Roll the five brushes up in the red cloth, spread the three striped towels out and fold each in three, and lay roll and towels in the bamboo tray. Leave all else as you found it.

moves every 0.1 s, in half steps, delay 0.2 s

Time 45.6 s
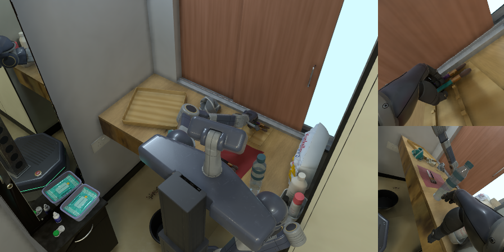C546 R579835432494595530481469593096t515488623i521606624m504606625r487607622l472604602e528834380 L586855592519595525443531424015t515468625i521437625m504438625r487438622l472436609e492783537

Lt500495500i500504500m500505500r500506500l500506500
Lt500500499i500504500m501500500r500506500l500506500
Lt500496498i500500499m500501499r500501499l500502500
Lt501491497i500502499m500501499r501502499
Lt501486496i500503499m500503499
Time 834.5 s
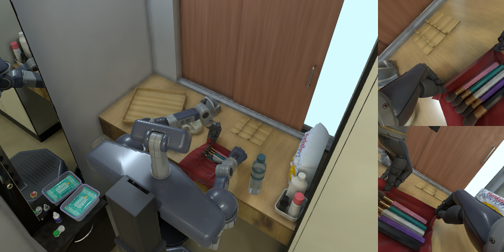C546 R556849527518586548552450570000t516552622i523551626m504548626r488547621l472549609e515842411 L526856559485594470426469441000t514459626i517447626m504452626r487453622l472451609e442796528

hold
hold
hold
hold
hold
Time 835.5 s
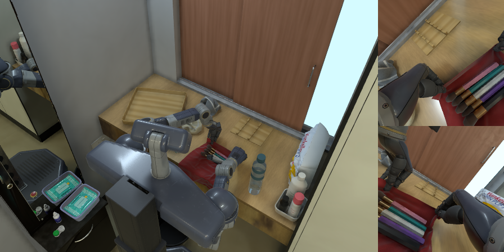C546 R556849527518586548552450570000t516552622i523551626m504548626r488547621l472549609e515842411 L526856559485594470426469441000t514459626i517447626m504452626r487453622l472451609e442796528

R503498500499500501500 L497494497502502496500
R504496502496500504500 L496490498505502493500
R503494503496500504500 L496488498505502493500
R503496500496500504500 L496488498505500493500
R503496500495500507500 L496488498503500492500
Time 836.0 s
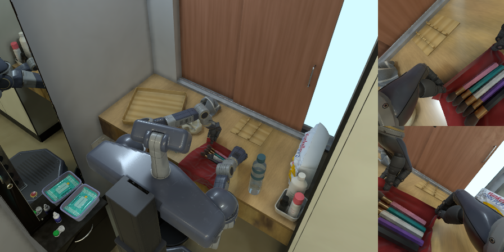C546 R556848527517587547552452570000t516552622i523551626m504548626r488547621l472549609e515842412 L526855560487595472424472441000t514459626i517447626m504452626r487453622l472451609e440797528

R504496502495500507500 L496488498505502493500
R506496500496500504500 L497488500505502493500
R506496500496500504500 L496488501505502493500
R504496502496500504500 L496488498505502493500
R506496500496500504500 L496488498505500493500
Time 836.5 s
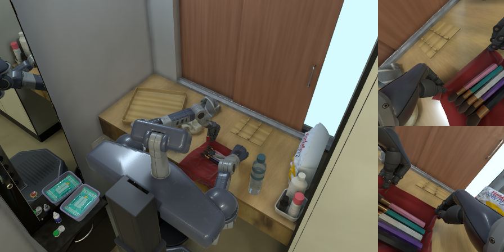C546 R557848528512590542555458573000t516552622i523551626m504548626r488547621l472549609e515840417 L526852560494597476422481441000t514459626i517447626m504452626r487453622l472451609e435798528

R507494502496500504500 L497488500503500494500
R507492502 L500490503502500496500
R508492503497500503500 L500492506502500496500e497494503
R507492505497500503500 L498492504502502496500
R507492505497502503500 L500490503503502497500
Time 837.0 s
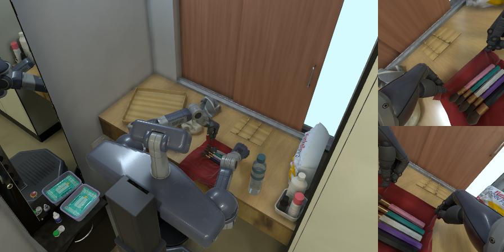C546 R557847530509592539556463574000t516552622i523551626m504548626r488547621l472549609e515839421 L525850560499598479421486441000t514459626i517447626m504452626r487453622l472451609e432799527

R508492503497502503500 L500490503504500496500
R510492502497500503500 L501490504
R508490503 L500490503502500496500
R508492503497500503500 L500490503502500496500
R507492502 L498492504502500496500
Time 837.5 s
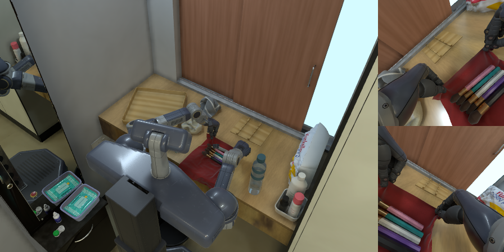C546 R559845532506593536556467576000t516552622i523551626m504548626r488547621l472549609e516837425 L526848562502598481420491441000t514459626i517447626m504452626r487453622l472451609e431799527

R508492503499502501500 L498490504504500496500
R508492503497502503500 L500490503504500496500
R508492503 L500490503502502496500
R508492503497500503500 L500490506502502496500
R508492503497500503500 L500492506503500497500
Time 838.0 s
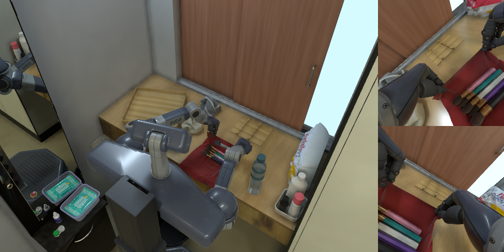C546 R560843534504594534557470576000t516552622i523551626m504548626r488547621l472549609e516835430 L527845563507598484419496441000t514459626i517447626m504452626r487453622l472451609e429799527

R508492503497500503500 L500492503503500497500
R508492503 L500490503502500496500
R508492503497502503500 L500490503502500496500
L499494501
hold
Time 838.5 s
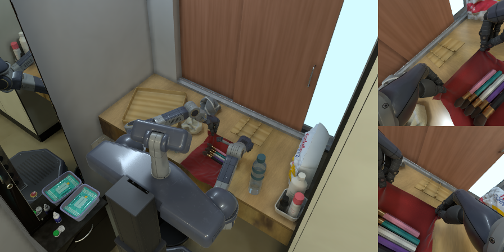C546 R561841535502595532557473577000t516552622i523551626m504548626r488547621l472549609e517833434 L527843564510598485419499442000t514459626i517447626m504452626r487453622l472451609e429799527

hold
hold
hold
hold
hold
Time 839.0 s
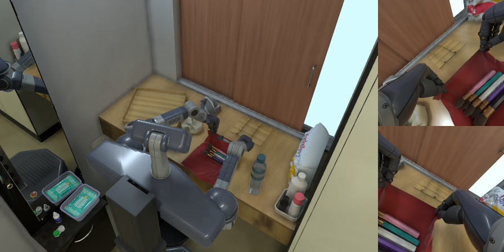C546 R562841536501595531558475577000t516552622i523551626m504548626r488547621l472549609e517833435 L527843565511598486418500442000t514459626i517447626m504452626r487453622l472451609e428800527

hold
hold
hold
hold
hold
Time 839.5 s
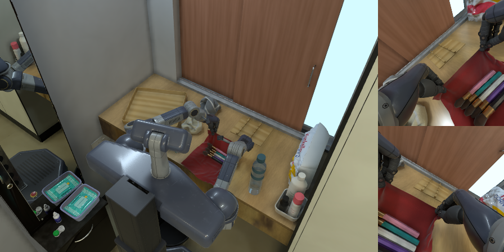C546 R562841536501595531558475577000t516552622i523551626m504548626r488547621l472549609e517833435 L527843565511598486418500442000t514459626i517447626m504452626r487453622l472451609e428800527

hold
hold
hold
R498494489503500497500 L490494492504500496500
R492490483507500496500 L484488485506500492500
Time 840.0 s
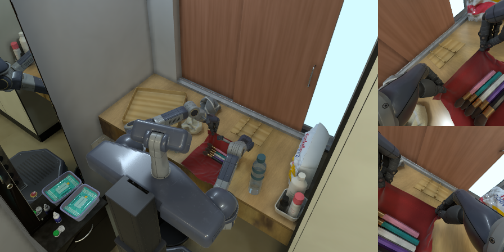C546 R562841536501595531558475577000t516552622i523551626m504549626r488547621l472549609e517833435 L527843565511598486418500442000t514459626i517447626m504452626r487453622l472451609e428800527

R488490478507500496500 L481486482506500489500
R488490478507500496500 L481486482506500489500
R490492480506500495500 L481488482508500490500e468512486
R490492480506500495500 L483490481506502492500
R490494477507502496500 L483490481505502490500
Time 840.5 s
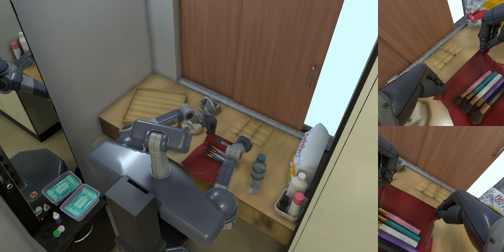C546 R559839532504593536556468576000t516552622i523551626m504548626r488547621l472549609e516836429 L524840561519598491419511443000t515459626i517447626m504452626r487453622l472451609e419804523

R488496475507502496500 L481492479506500489500
R488496475506500495500 L481496479508500490500
R488498475506500495500 L483498478508500490500
R488500475507500496500 L481498479506500489500
R487502474506500497500 L481500479505502490500
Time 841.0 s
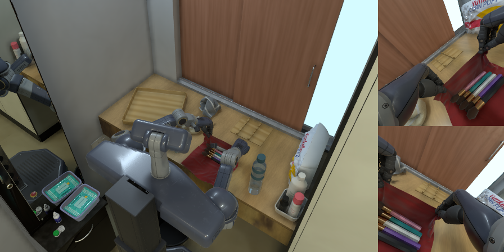C546 R555837527508591541555461574000t516552622i523551626m504548626r488547621l472549609e515839420 L520838556528596497420522444000t515459626i517447626m504452626r487453622l472451609e411810516

R487506474507500496500 L481506479506502489500e473522468
R488508475509502495500 L481510479508500488500
R488512475509502495500 L481512479508500488500
R487514474509500495500 L483512478508500488500
R488516475507500493500 L483514478508502488500
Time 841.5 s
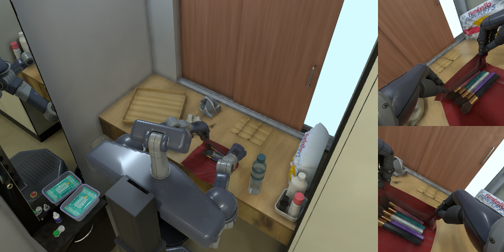C546 R551839522511587548553454571000t516552622i523551626m504548626r488547621l472549609e516842409 L516840550539592503422534447000t515459626i517447626m504452626r487453622l472451609e404818505

R488516478507500493500 L483516481508502488500
R490518480507500496500 L485518484508500488500
R491520481507500496500 L487518485509500489500
R491522481507500496500 L487520485508502490500
R492522483504500496500 L488520487506502489500
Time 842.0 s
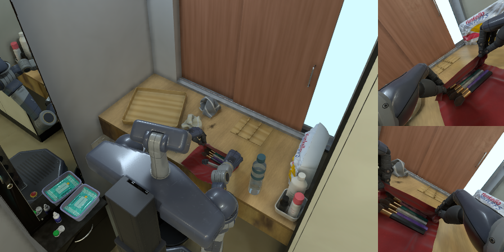C546 R548843517515583554551447568000t516552622i523551626m504548626r488547621l472549609e518843397 L512844545549586509427547450000t515459626i517447626m504452626r487453622l472451609e398824493

R494522484504500496500 L489520488506500489500
R492520485507500496500 L489520488505500490500
R494520487507500496500 L492518488505502490500
R495518488506500497500 L492518494505500493500e471450540
R496516490506500497500 L492518497506498495500t503472489e478432563
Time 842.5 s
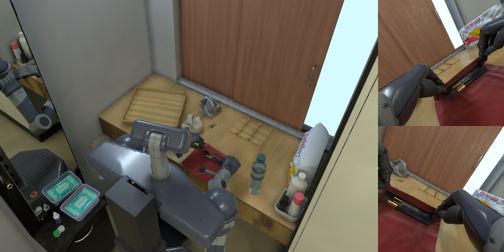C546 R545848514518579558548441565000t516552622i523551626m504548626r488547621l472549609e520843391 L510849542557581513431556454000t515459626i517447626m504452626r487453622l472451609e394822489

R498514491504500496500 L493514495505500493500e486414580
R499514493504502496500 L493512495506500492500e500430565
R499514493 L493512495506500492500e505458538
R499510493501500499500 Le503482519
hold
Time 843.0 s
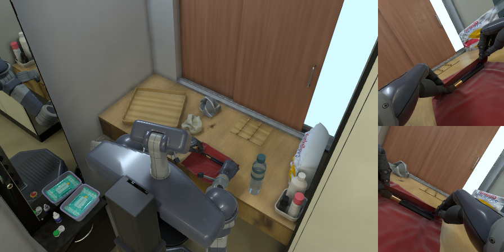C546 R544853513521575562546436562000t516552622i523551626m504548626r488547621l472549609e521843386 L509854541563575517436564457000t515459626i517447626m504452626r487453622l472451609e389804506

L500500500500500500500
hold
hold
L497498500
R502498496
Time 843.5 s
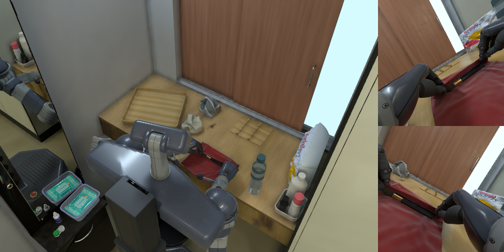C546 R544854512521575563546436562000t516552622i523551626m504548626r488547621l472549609e522843386 L509854541564574517437565458000t515459626i517447626m504452626r487453622l472451609e389803507

hold
hold
hold
hold
hold
hold
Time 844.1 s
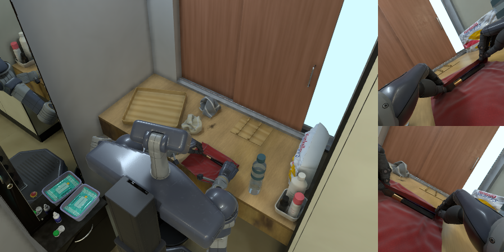C546 R544853512521575563546436562000t516552622i523551626m504548626r488547621l472549609e522843386 L509854540564574517436565458000t515459626i517447626m504452626r487453622l472451609e389803507

hold
hold
hold
hold
hold
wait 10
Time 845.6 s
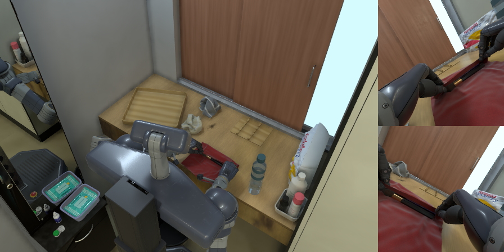C546 R544853512521575563546436562000t516552622i523551626m504548626r488547621l472549609e522843386 L509854540564574517436565458000t515459626i517447626m504452626r487453622l472451609e389803507

hold
hold
hold
hold
hold
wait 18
